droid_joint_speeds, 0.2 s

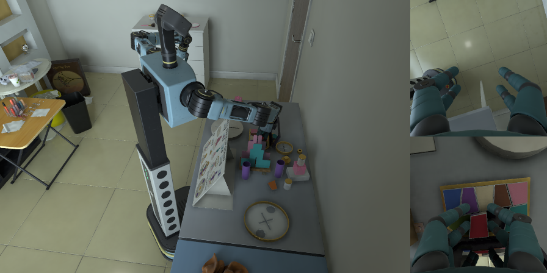R joints 67 20 -101 54 -82 66 164, 506 -129 818, -18 16 -97, 69 73 0, 28, tips 19 -22 131, 19 22 131, -19 23 131, -19 -23 131. L joints 85 95 -94 99 -106 92 38, 340 580 1022, -18 27 -94, 84 54 -1, 67, tips 19 42 131, 19 -42 131, -19 -41 131, -19 42 131. Torso joints 796. Base. Camera -358 -1049 1926, 36 66 -66, 87 -50 -3

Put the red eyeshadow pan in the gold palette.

[0.00, 0.00, 0.00, 0.00, 0.00, 0.00, 0.00, 0.53, 0.000, -0.074, 0.000, 0.000, 0.074, -0.003, 0.000, 0.082, 0.005, 0.000, -0.086, 0.007, 0.00, 0.00, 0.00, 0.00, 0.00, 0.00, 0.00, 0.40, 0.000, 0.000, 0.000, 0.000, 0.000, 0.000, 0.000, 0.000, 0.000, 0.000, 0.000, 0.000, 0.000, 0.000, 0.000, 0.00]
